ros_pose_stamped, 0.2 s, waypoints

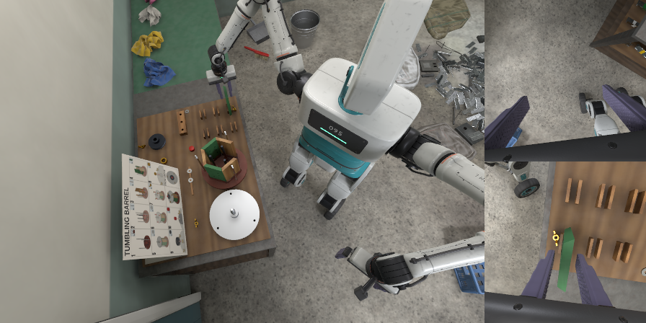R 112 -577 141, 0 1 -100, 79 -61 0, 37. L 428 311 240, 0 0 -100, 0 -100 0, 128. Base. Camera 618 92 1163, -25 -32 -91, -65 76 -10
right_pose: {position: {x: 0.1119, y: -0.5765, z: 0.1408}, orientation: {x: -0.897, y: -0.442, z: 0.000, w: 0.003}}
right_gripper: {position: 0.0371}
left_pose: {position: {x: 0.4284, y: 0.3110, z: 0.2405}, orientation: {x: -1.000, y: 0.000, z: 0.000, w: 0.000}}
left_gripper: {position: 0.1280}
base: {forward: 0.0000, left: 0.0000, turn_left: 0.000}

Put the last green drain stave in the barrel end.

right_pose: {position: {x: 0.1119, y: -0.5768, z: 0.1399}, orientation: {x: -0.896, y: -0.443, z: 0.000, w: 0.001}}
right_gripper: {position: 0.0002}
left_pose: {position: {x: 0.4279, y: 0.3114, z: 0.2406}, orientation: {x: -1.000, y: 0.000, z: 0.000, w: 0.000}}
base: {forward: 0.0000, left: 0.0001, turn_left: 0.000}
